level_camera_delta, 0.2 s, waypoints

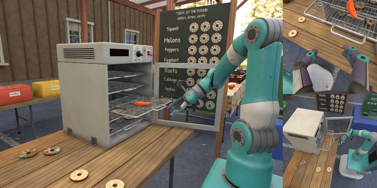R 133 241 757, -76 65 6, 8 0 100, 59, tips 0 -37 122, 10 36 123, -10 37 123. Camera 1125, 0 21 98, 100 -1 0

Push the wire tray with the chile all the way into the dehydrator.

R457501530500500499500t500500500i500500500m500499500
